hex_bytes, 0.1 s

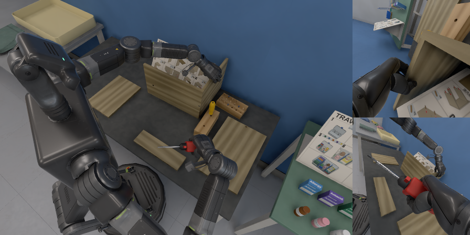R 67 773 370, -27 94 21, -16 -26 95, 0, tips 17 40 119, 20 54 121, 5 43 119, -12 47 118, -29 60 109. L 211 825 830, 29 86 42, -74 -8 67, 9, tips 16 -35 124, 21 -60 126, 5 -58 125, -12 -55 121, -27 -55 109. Base. Camera 1050, 0 83 56, 100 0 0

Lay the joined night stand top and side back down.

8117C27DF7C8773756FFF800800800800800800800800800800800800800800800800800800800800800FFF800800800800800800800800800800800800800800800800800800
